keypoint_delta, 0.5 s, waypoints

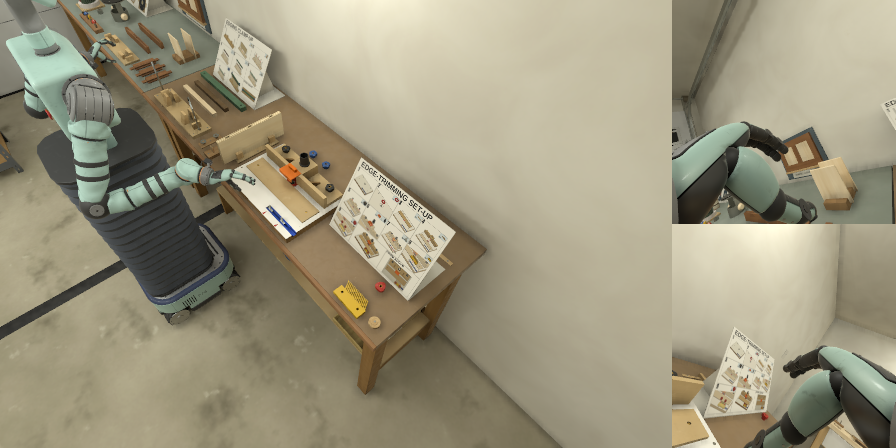R -316 967 907, 73 68 -3, 65 -71 -26, 81, tips 13 -10 103, 18 87 105, 4 90 105. L -1049 933 1724, 51 61 61, 0 71 -71, 60, tips 12 -3 104, 18 -76 105, 4 -76 105. Base. Camera 1182, 0 80 61, 100 0 0

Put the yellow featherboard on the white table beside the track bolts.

R503502495499500501499500501t500500501i500502499m500500500 L503497495499503497499496503t500500500i500500500m500499500 B483403501
